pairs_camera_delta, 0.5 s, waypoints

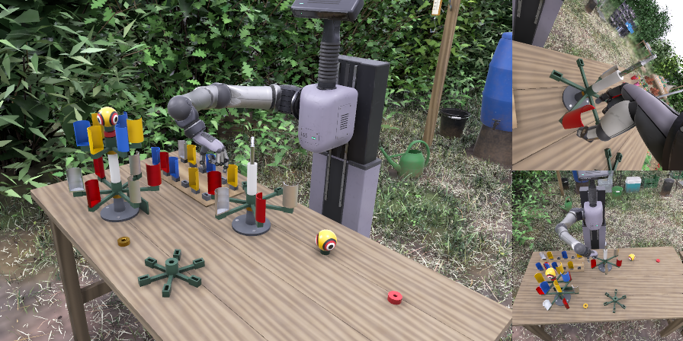R -124 -8 1257, -4 91 42, 96 14 -23, 35, tips 13 6 105, 13 72 106, 5 36 62, -8 34 55. Base. Camera 686, 2 -91 -41

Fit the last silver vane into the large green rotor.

position x=-74 y=-85 z=+173 rotation rx=-0.5 ry=+12.0 rz=+5.1 grip=+1 thumb thumb_x=+0 thumb_y=+1 thumb_z=+0 index index_x=+0 index_y=+0 index_z=+0 middle middle_x=+0 middle_y=+0 middle_z=+0 ring ring_x=+0 ring_y=+0 ring_z=+0
